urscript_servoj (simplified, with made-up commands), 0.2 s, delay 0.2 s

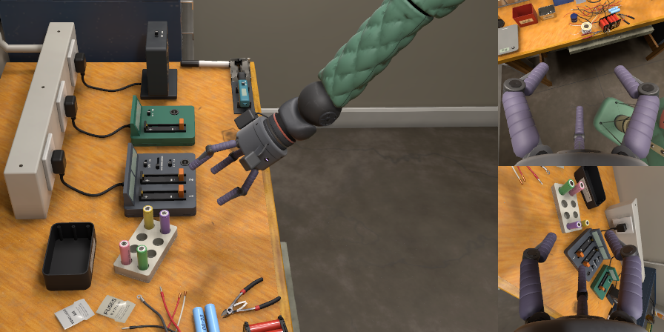R joints 62 2 61 68 -36 -19 100, 401 -712 148, 59 -50 -64, 52 -38 77, 81. L joints 0 -8 41 120 97 26 50, 437 27 290, 45 -67 -59, -64 -70 31, 102. Torso joints 298. Camera 1063 -93 964, -59 -47 -65, -65 76 4
right: servoj([1.0751, 0.0333, 1.0629, 1.1867, -0.6360, -0.3253, 1.7501])
right: rq_move(53)
left: servoj([0.0069, -0.1398, 0.7222, 2.1014, 1.6976, 0.4555, 0.8670])
left: rq_move(0)
set_torso([0.298])

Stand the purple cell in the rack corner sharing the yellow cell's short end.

right: servoj([1.0843, 0.0021, 1.0537, 1.2364, -0.6635, -0.3367, 1.7771])
right: rq_move(0)
left: servoj([0.0061, -0.1399, 0.7228, 2.1009, 1.6987, 0.4551, 0.8667])
